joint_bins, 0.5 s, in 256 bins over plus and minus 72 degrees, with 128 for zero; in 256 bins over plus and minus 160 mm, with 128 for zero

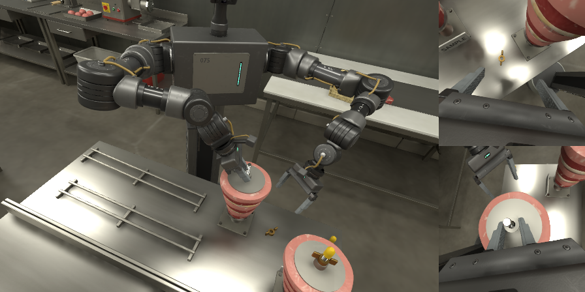R joints 104 21 -103 110 -44 0 -73, 512 20 264, 15 56 -82, 96 -27 -1, 29. L joints 93 42 -107 103 -49 6 -107, 541 192 146, 9 -43 -90, -98 -21 0, 110. Torso joints 856. Base. Camera 1001 -220 841, -72 21 -66, 20 98 9

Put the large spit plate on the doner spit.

127 128 128 128 128 128 128 116 128 128 128 128 128 128 128 255 128 128 128 128
